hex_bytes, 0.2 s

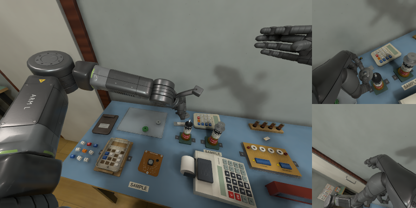R 263 65 284, -99 3 17, 17 1 99, 96, tips 15 -12 123, 21 106 124, 4 106 125, -13 107 122, -28 104 102. L 121 390 376, 34 94 -10, -27 -1 -96, 8, tips 17 -31 107, 18 -63 108, 6 -45 62, -11 -42 56, -22 -42 51. Camera 570, -1 65 76, 100 2 0

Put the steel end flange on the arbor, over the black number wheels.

8007FC7FB8008008000008008008008008008008008008008008008008008008008858188367EE805825FFF800800800800800800800800800800800800800800800
